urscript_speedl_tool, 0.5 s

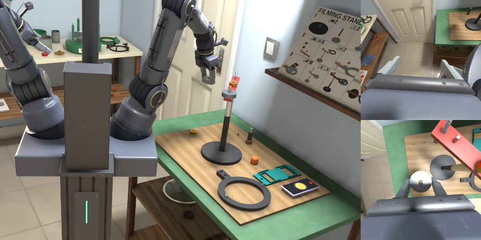R 182 614 1683, 21 95 21, 51 7 -86, 55. L -503 524 1653, 54 64 54, 57 20 -80, 110. Base. Camera 1717, 4 44 90, 99 -10 0

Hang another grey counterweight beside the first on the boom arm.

speedl(in_tool([-0.013, 0.187, -0.157, -0.12, 0.04, 0.26]), a=5) # right
rq_move(150) # right
speedl(in_tool([-0.001, 0.000, -0.001, 0.00, 0.00, 0.00]), a=5) # left
rq_move(0) # left
set_base([0.000, 0.000, 0.000])
